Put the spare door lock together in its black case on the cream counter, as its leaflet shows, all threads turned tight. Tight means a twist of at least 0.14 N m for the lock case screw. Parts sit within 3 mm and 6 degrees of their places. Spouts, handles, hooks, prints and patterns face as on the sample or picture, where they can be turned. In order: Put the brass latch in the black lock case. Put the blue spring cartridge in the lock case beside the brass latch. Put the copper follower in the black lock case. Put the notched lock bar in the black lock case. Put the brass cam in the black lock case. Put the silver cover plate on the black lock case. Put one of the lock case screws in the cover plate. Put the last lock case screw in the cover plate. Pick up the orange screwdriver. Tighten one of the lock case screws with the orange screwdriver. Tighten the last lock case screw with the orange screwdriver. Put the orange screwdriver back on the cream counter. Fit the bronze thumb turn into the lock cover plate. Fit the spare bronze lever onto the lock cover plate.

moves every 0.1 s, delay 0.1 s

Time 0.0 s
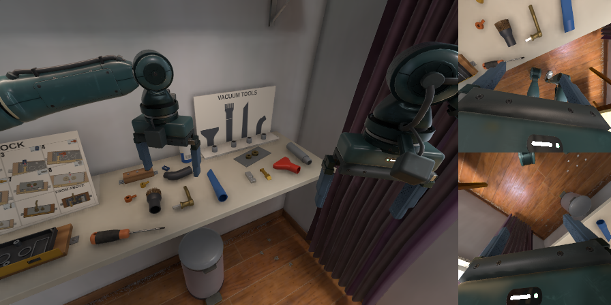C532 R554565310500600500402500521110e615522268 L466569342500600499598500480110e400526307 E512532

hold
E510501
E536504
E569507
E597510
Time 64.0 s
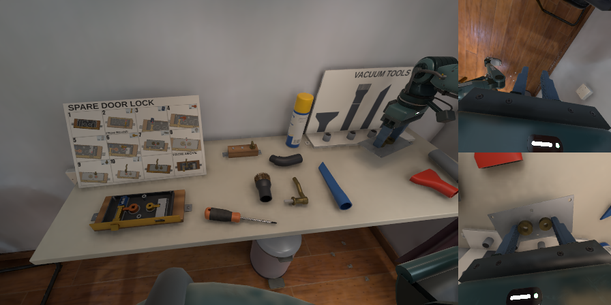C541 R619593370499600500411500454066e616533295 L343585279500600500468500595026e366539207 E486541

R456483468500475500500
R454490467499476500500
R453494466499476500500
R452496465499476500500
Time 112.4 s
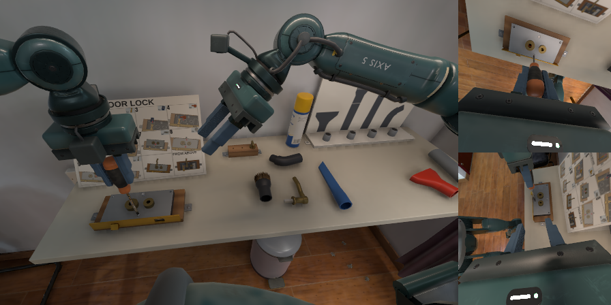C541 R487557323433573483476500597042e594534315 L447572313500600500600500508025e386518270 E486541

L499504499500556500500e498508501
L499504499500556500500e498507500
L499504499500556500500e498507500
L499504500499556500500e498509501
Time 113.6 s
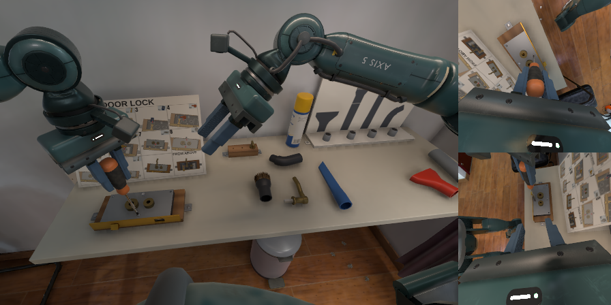C541 R487557323433573483476500597042e595534315 L446572312500600499434500424025e384527271 E486541

L499504502500556500500e500505501
L499504502500557500500
L500504502500553500500
L500504501500534500500
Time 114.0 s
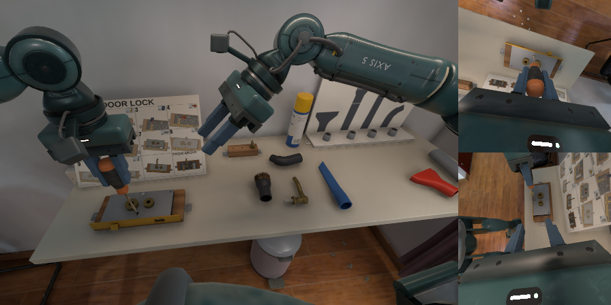C541 R487557323433573483476500597042e594534315 L446572312500600499400500493025e384529271 E486541

hold
hold
L500504501500501500500
L500503501
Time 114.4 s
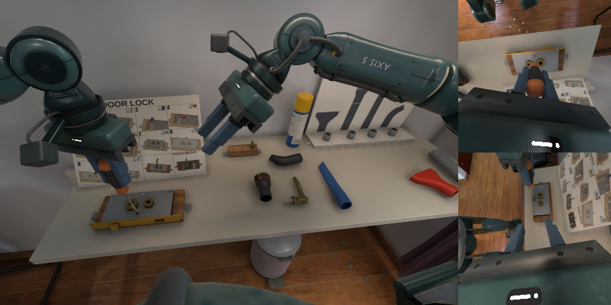C541 R487556323433573483476500597042e595534315 L446572313500600499402500522025e384530272 E486541

L500499501
L500495500500497500500
L500494499501477500500
L500496499501455500500e499491497
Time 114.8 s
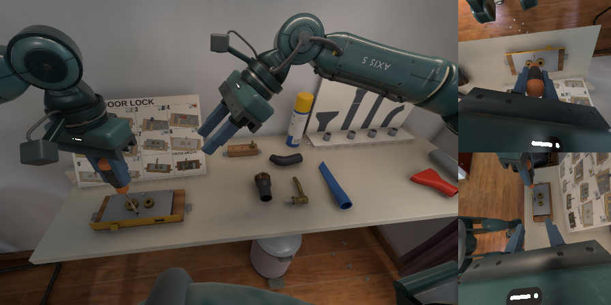C541 R487557323433573483476500597042e595534315 L446571313500600499402500521025e384530272 E486541

L500500499500444500500e499491497
L500500499500441500500
L500500498500441500500
L501500499500441500500e500492498
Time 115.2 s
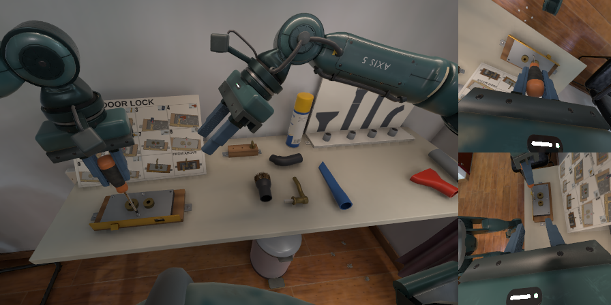C541 R487557323433573483476500597042e595534315 L446570312500600499413500450025e384527271 E486541

L502500499500440500500
L502499500500439500500
L501500500500441500500e502491499
L501500500500440500500
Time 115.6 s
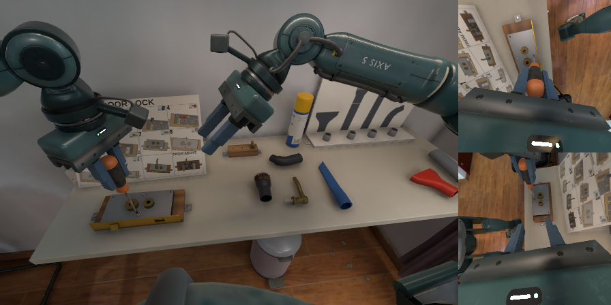C541 R487557323433573483476500597042e595534315 L447570312500600499480499402025e384524270 E486541

L502499500500440500500
L502500500500440500500
L501500501500440500500e502492499
L501500501500440500500
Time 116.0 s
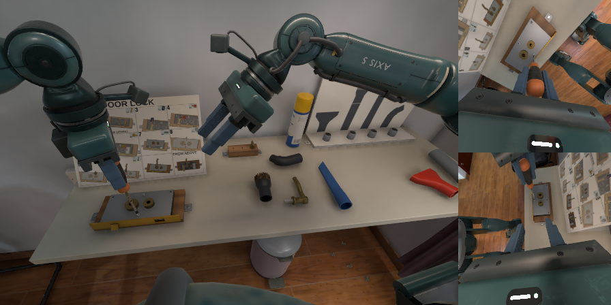C541 R487557323433573483476500597042e595534315 L447570312500600499562499421025e385521270 E486541

L500499502501441500500e502489497
L500500502500441500500
L500499502500440500500
L500499501500440500500e502490498
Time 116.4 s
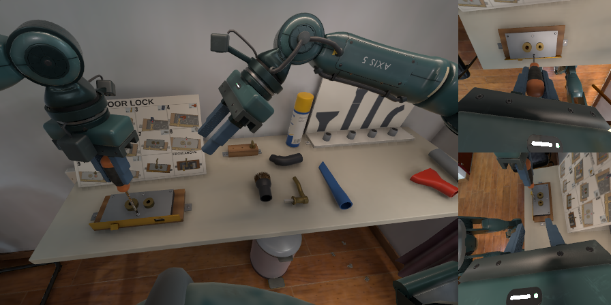C541 R487556323433573483476500597042e595534315 L447570313500600499600500494025e386517269 E486541

L499500501500440500500
L499500501501441500500
L499500501501440500500e503489497
L499500500500445500500
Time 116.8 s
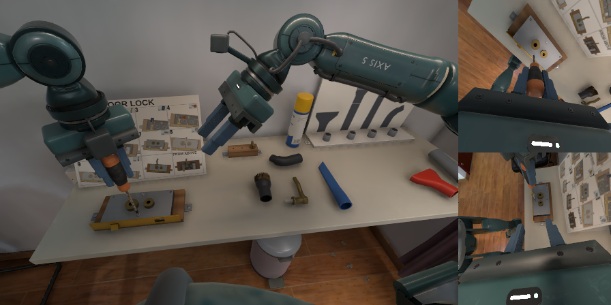C541 R487557323433573483476500597042e595534315 L447571313500600499569500572025e386514269 E486541

L500504500500464500500
L500508500500486500500
L500507500
hold
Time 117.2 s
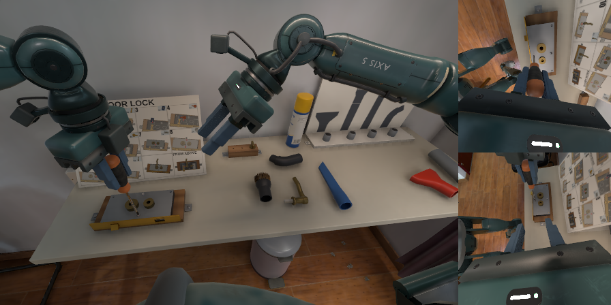C541 R487557323433573483476500597042e595534315 L447572313500600499523501597025e387511268 E486541

hold
L500504500500522500500
L501504500500544500500e498508502
L501504500500554500500e498508502
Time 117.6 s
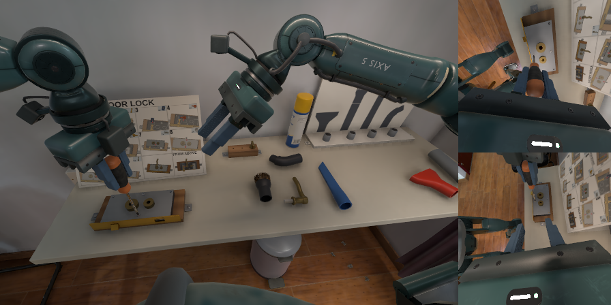C541 R487557323433573483476500597042e595534315 L447572313500600499541501591025e387512268 E486541

L501504499500555499500e497509501
L500504499500556499500e497509501
L500504499500556499500
L500504499500556500500
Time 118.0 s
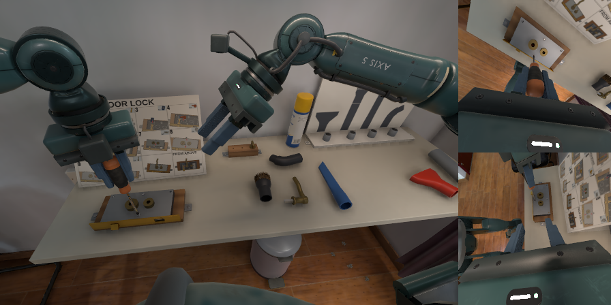C541 R487557323433573483476500597042e595534315 L447572313500600500593500536025e386515269 E486541

L500504499500556500500
L500504499500556500500
L499504499500554499500e499507501
L499504500500541499500e498504499
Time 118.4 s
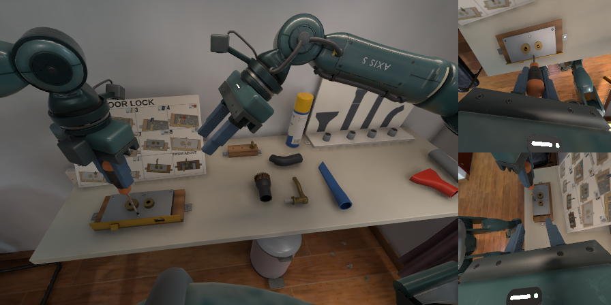C541 R487557323433573483476500597042e595534315 L447572312500600500592500460025e385519270 E486541

L499504500500528500500e499506501
L500504500500521500500e499506501
L500504500500520500500
L499504500500520499500
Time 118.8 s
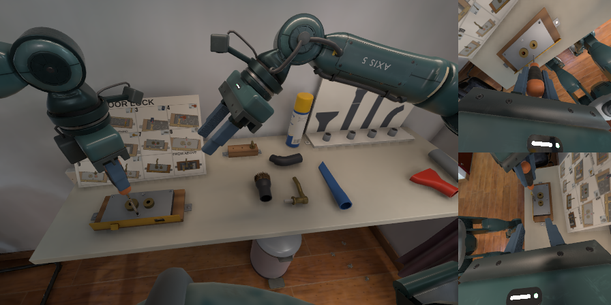C541 R487557323433573483476500597042e595534315 L447572312500600499569500428025e385520270 E486541

L499504500500522499500
L499504500500533500500
L499504500500546500500
L499504500500555500500e498506500
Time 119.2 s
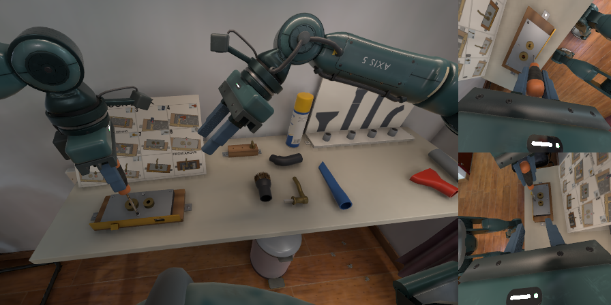C541 R487556323433573483476500597042e594534315 L447572312500600499536499407025e385522270 E486541

L498504500500556500500
L499504500500556500500
L498504501500556500500
L498504501500556500500e499508501
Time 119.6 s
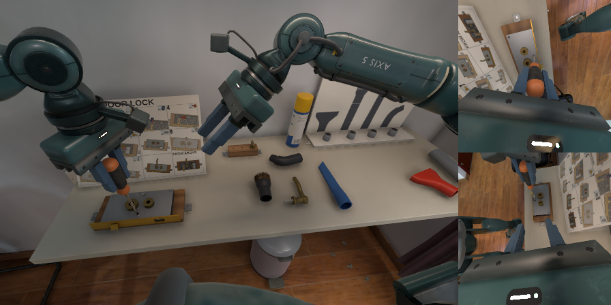C541 R487556323433573483476500597042e595534315 L446572312500600499460499408025e384524270 E486541

L498504501500554500500e499505500
L499504501500541500500
L499504501500528500500
L500500500500498500500
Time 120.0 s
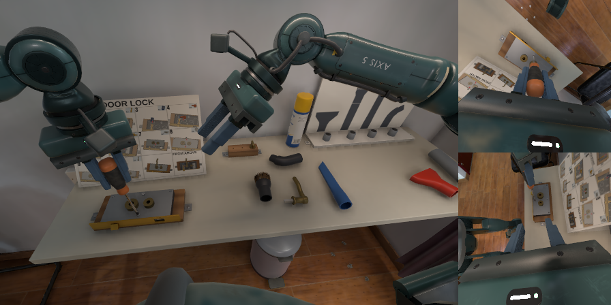C541 R487557323433573483476500597042e594534315 L446572312500600499413500451025e384526271 E486541

L500500500
hold
hold
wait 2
L499502501500506500500
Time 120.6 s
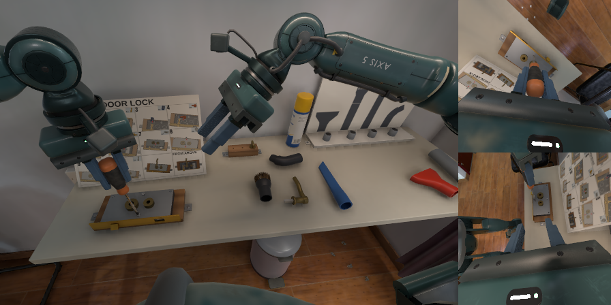C541 R487556323433573483476500597042e595534315 L446572312500600499416500446025e384527271 E486541

L499504501500511500500
L499505501500513500500
L499505501500513500500
hold
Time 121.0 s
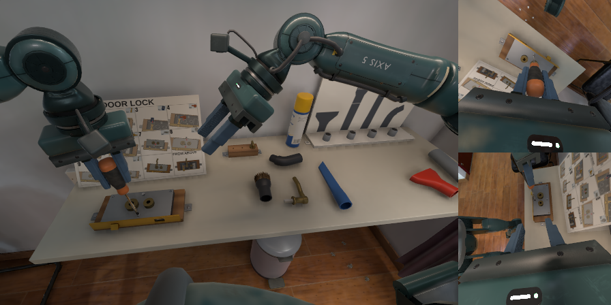C541 R487556323433573483476500597042e594534315 L446572312500600499410500456025e384527271 E486541

L499505501501504500500
hold
hold
L500505501500503501500
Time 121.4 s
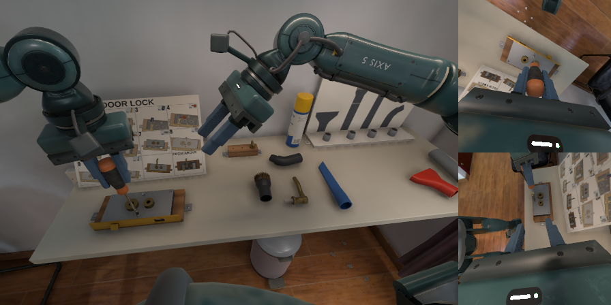C541 R487556323433573483476500597042e594534315 L446572312501600499407500463025e384528271 E486541

L500505501500505501500
L499505501501506500500
L499505501501506500500
hold
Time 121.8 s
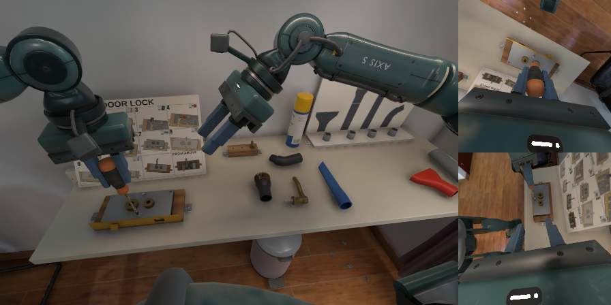C541 R487556323433573483476500597042e594534315 L446572312500600499405500468025e384528271 E486541

hold
hold
L499505501500503500500
L499505501500505500500e499500499
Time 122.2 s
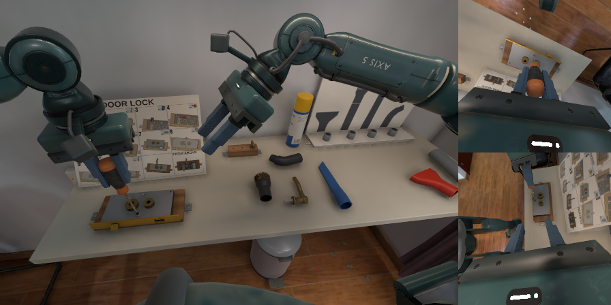C541 R487556323433573483476500597042e594534315 L446572312500600499404500471025e384528271 E486541

L500505501500506500500e499499499
L500505501501506501500
hold
L499505501500502500500
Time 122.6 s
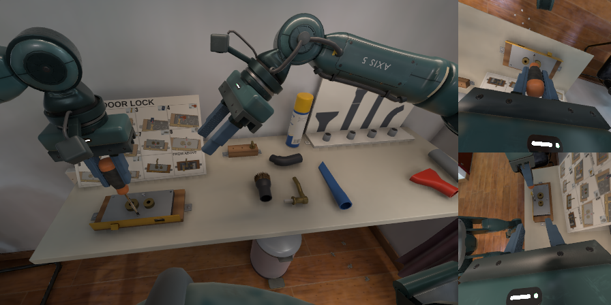C541 R487557323433573483476500597042e594534315 L446572313500600499402500479025e384527271 E486541

hold
hold
L500505500501502500500
L500505500501505500500
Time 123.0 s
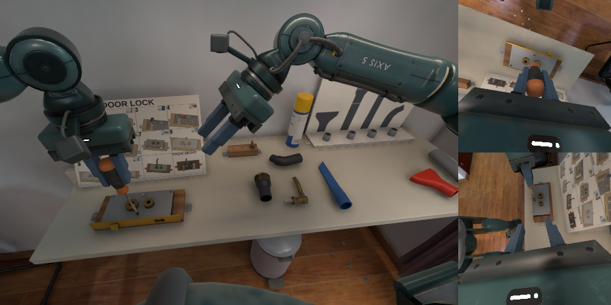C541 R487557323433573483476500597042e594534315 L446572313501600499402500480025e384528271 E486541

L499505501500506500500
L499505501500506500500
hold
hold
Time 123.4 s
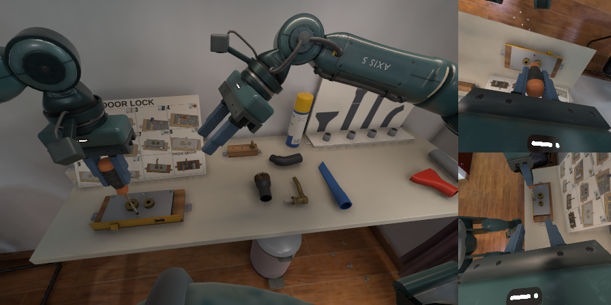C541 R487557323433573483476500597042e594534315 L446572313501600499401501488025e384528271 E486541

hold
L500505501500503501500
L500505501500505501500
L499505501500506500500
L499505501500506500500
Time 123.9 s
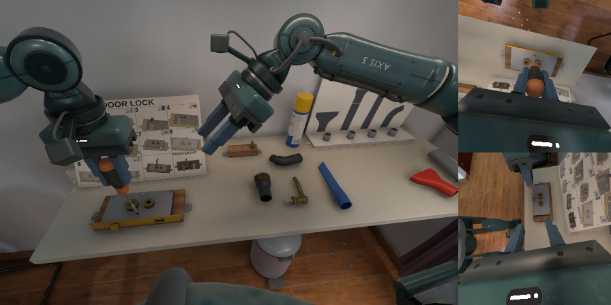C541 R487557323433573483476500597042e594534315 L446572313500600499400500492025e384528271 E486541

hold
hold
hold
L499505500501508500500
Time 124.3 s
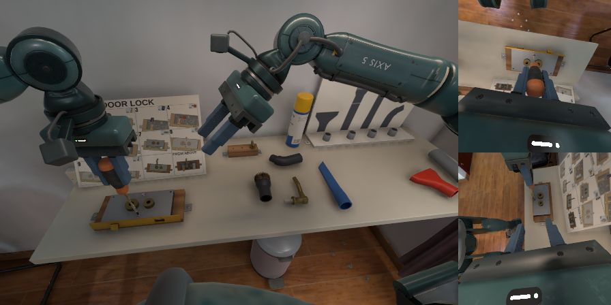C541 R487557323433573483476500597042e594534315 L446572313500600499400500497025e384528271 E486541

L499505501501515500500
L500505501500519500500
L500505501500518501500
L500505501500511501500
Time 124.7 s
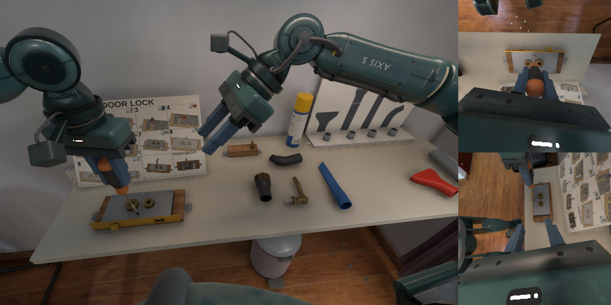C541 R487557323433573483476500597042e594534315 L446572313501600499401501514025e384529271 E486541

L499505501500504500500
hold
hold
L500500500
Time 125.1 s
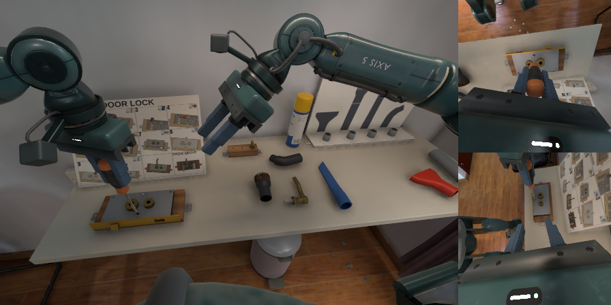C541 R487557323433573483476500597042e594534315 L446572313501600499403501523025e384529272 E486541

L500496500501496501500
L500495500501476501500e500491498
L500496499501454500500e500489497
L500499499500442500500e499492497
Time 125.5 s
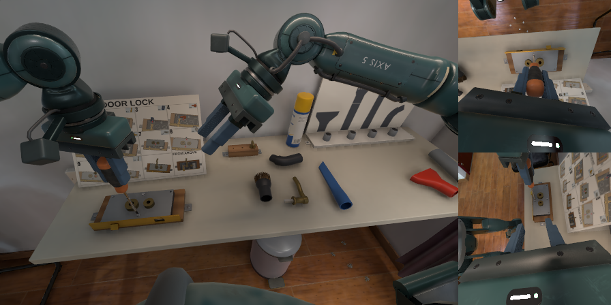C541 R487556323433573483476500597042e595534315 L446571313500600500400500501025e384526271 E486541

L500500499500440500500
L501500499500440500500
L501500498500441500500e500492498
L501500499500441500500
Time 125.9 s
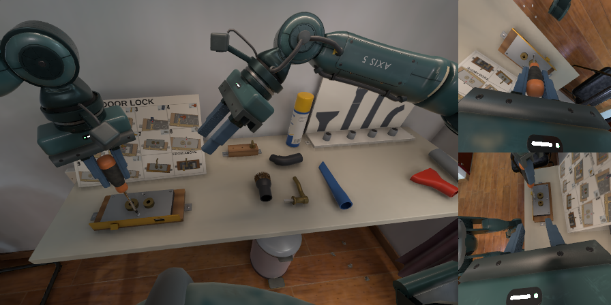C541 R487556323433573483476500597042e595534315 L446570312500600500426500433025e384525271 E486541

L501499500500441500500
L502500500500440500500e502491499
L502500500500440500500
L502499500501440500500
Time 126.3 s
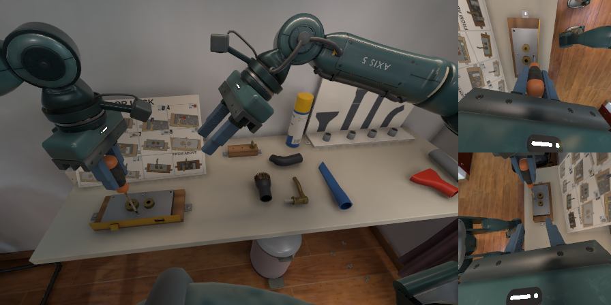C541 R487557323433573483476500597042e595534315 L446571312500600499502499400025e385522270 E486541

L501500500500440500500e501492498
L501500501500440500500
L501500501500440500500
L500499502500440500500e502490498
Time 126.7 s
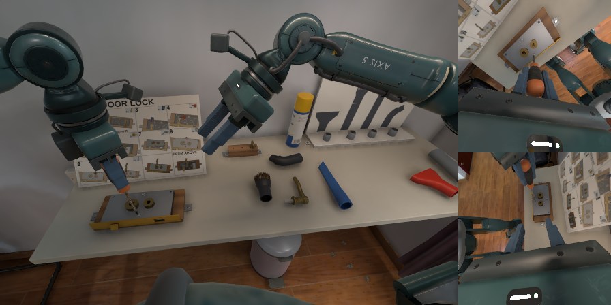C541 R487556323433573483476500597042e595534315 L447571312500600499583500444025e386518270 E486541

L500500502500440500500
L500500502501441500500
L500500501500441500500e502490497
L499499501500441500500
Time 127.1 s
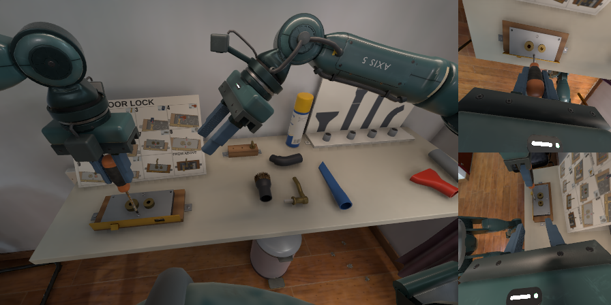C541 R487557323433573483476500597042e595534315 L447571313500600499599500517025e386515269 E486541

L499499501500440500500
L499500501501440500500e503490497
L499501500500444500500
L500504500500464500500
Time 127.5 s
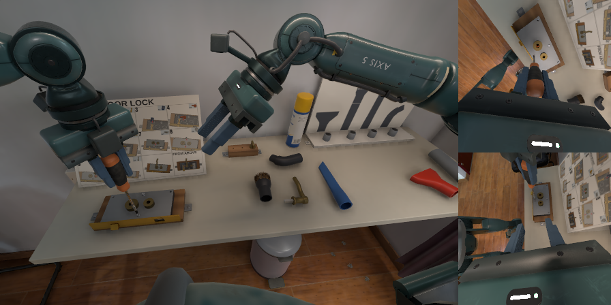C541 R487557323433573483476500597042e595534315 L447571313500600499553501585025e387511268 E486541

L500508500500485500500
L500507500
hold
hold
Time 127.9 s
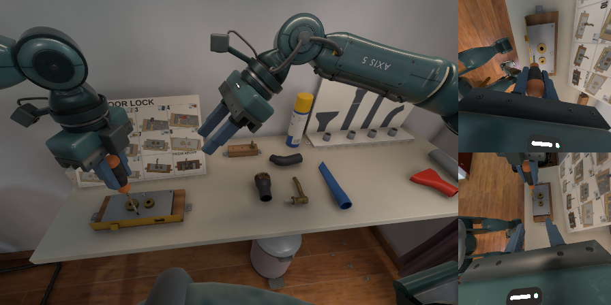C541 R487556323433573483476500597042e594534315 L447572313500600499522501598025e388510268 E486541

L500505500500522500500
L500505500500544500500e498507502
L500505500500555500500e497509502
L500505499500557500500e497510502
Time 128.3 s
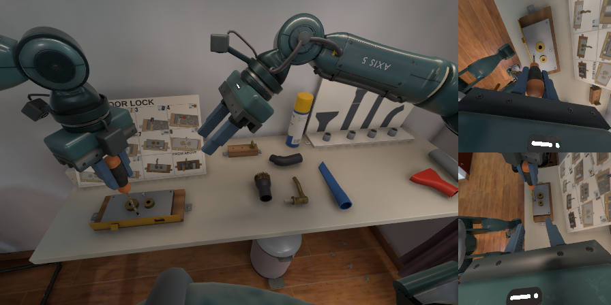C541 R487557323433573483476500597042e594534315 L447572313500600499549501587025e387511268 E486541

L500505499500556500500e497510502
L500505499500554500500e497510502
L500500500500498500500
hold
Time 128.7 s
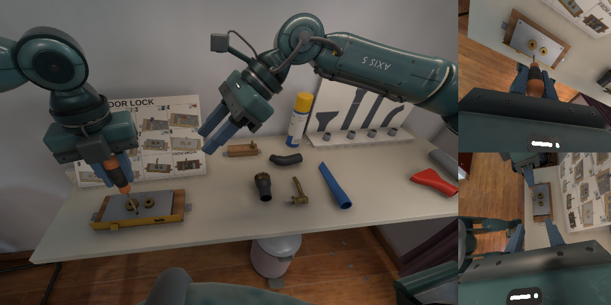C541 R487556323433573483476500597042e594534315 L447572313500600499596500529025e386514269 E486541

hold
hold
hold
L500502500500506500500
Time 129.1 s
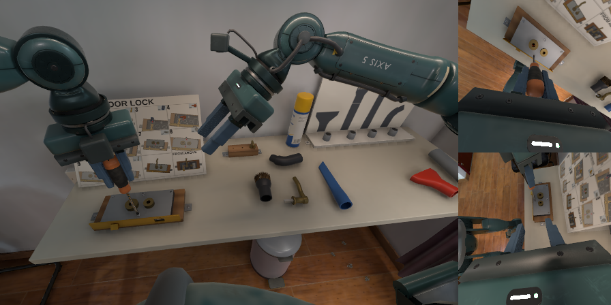C541 R487556323433573483476500597042e595534315 L447572313500600499588501548025e387514269 E486541

L500504500500511500500
L499505500500513500500
L499505500500513499500
L499505500500509499500
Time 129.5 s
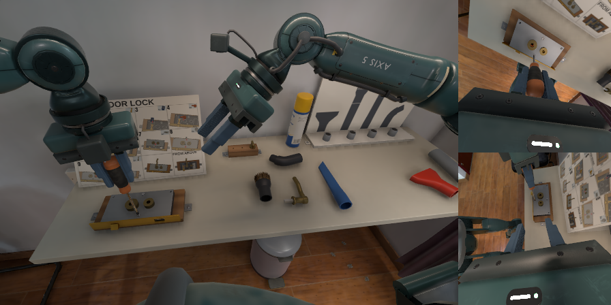C541 R487556323433573483476500597042e594534315 L447572313500600499594500535025e386515269 E486541

L500505500500504500500
hold
hold
L499500500
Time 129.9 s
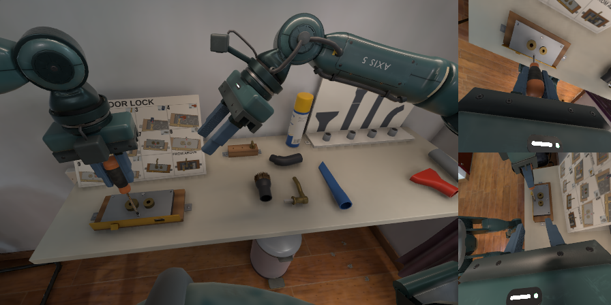C541 R487556323433573483476500597042e594534315 L447572313500600499595500531025e386515269 E486541

L499496500e501495498
L500493500
L500489501500499500500
L500487504500489501500
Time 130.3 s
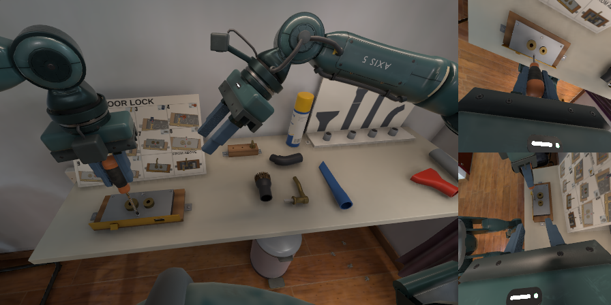C541 R487556323433573483476500597042e595534315 L447571313501600499595500530025e386514268 E486541

L499490506500478501500
L498496511500472500500
R500501500 L498498516500471500500
L497499519500471500500e508495506
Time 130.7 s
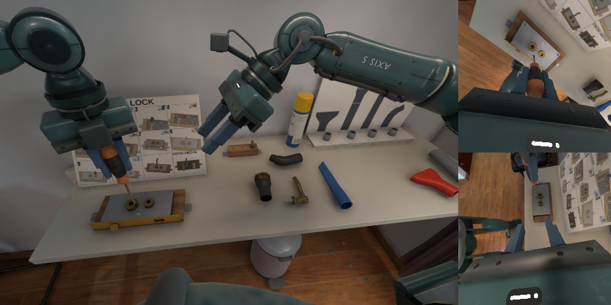C541 R487556323433573483476500597042e595534315 L447567316500600499582500558025e388512269 E486541

L497500520500471500500e509494506
L497501519501471500500
L498502517501472500500
L498503513501472500500
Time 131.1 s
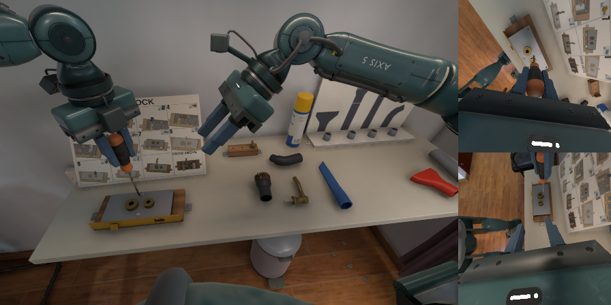C541 R487557323433573483476500597042e595534315 L446568324500600499551501586025e391510272 E486541

L498504509500473500500
L499506505500482500500
L500508501
L500508500
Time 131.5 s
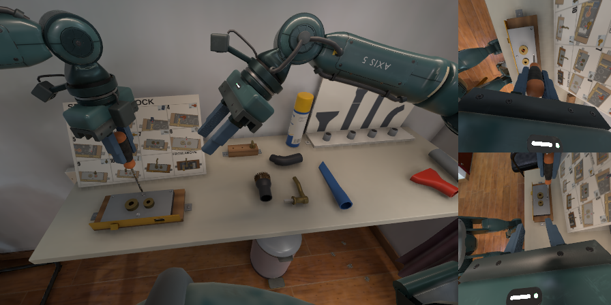C541 R487556323433573483476500597042e595534315 L445570328500600499522501598025e393510273 E486541

L500507500
hold
hold
L500504500501522500500e499501500
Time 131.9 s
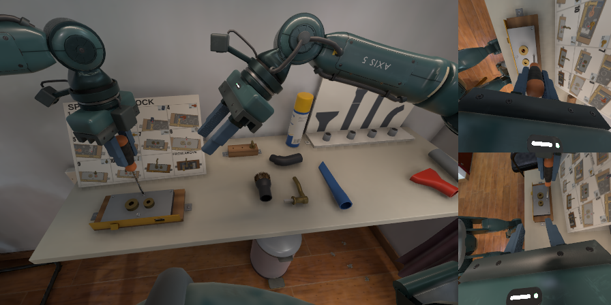C541 R487556323433573483476500597042e594534315 L445571328501600499522501598025e393511274 E486541

L500504500500544500500e498505501
L501504500500554500500e498508502
L500504500500556500500e497510502
L500504499500556500500e497510502
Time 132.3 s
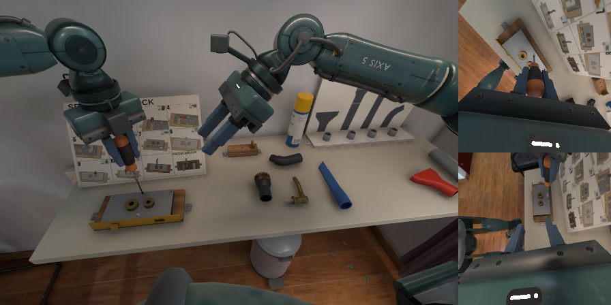C541 R487557323433573483476500597042e595534315 L445571327500600499572501570025e392512274 E486541

L500504499500556500500e496510501
L500504499500555500500e497509501
L499504499500556500500e497509501
L499504499500556500500e497509501
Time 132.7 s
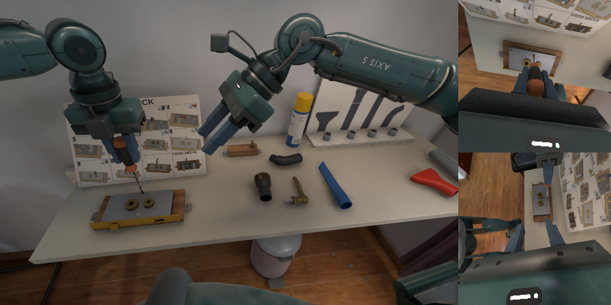C541 R487556323433573483476500597042e595534315 L446571327500600499600500498025e391516275 E486541

L499504499500556500500e497509501
L498504499500555500500e497507500
L498504499500555500500
L498504499500556500500
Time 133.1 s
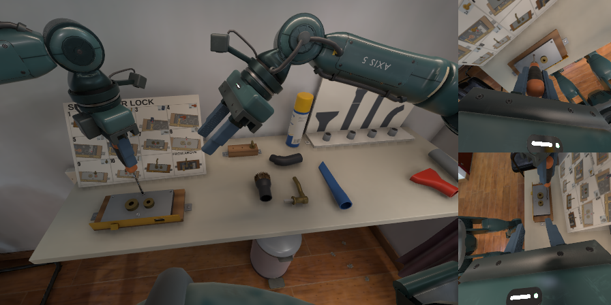C541 R487556323433573483476500597042e594534315 L445571326501600499570499428025e390519275 E486541

L498504499500557501500
L498503500500557501500e499506501
L498503500500556501500
L497503500500556500500
